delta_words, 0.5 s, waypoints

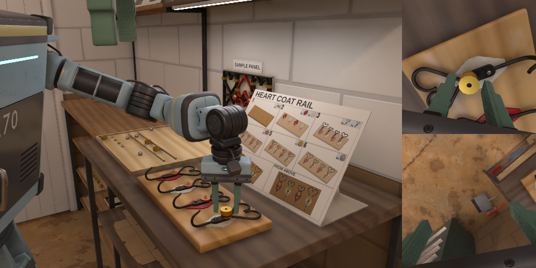R -87 -1 376, 0 100 0, -4 0 100, 110. L 53 401 735, 0 100 0, -99 0 12, 37. Base. Camera 457, 0 29 96, 100 2 0

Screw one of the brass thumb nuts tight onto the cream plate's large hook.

R right 0 L left 1 ccw 15 close 18 B500500500
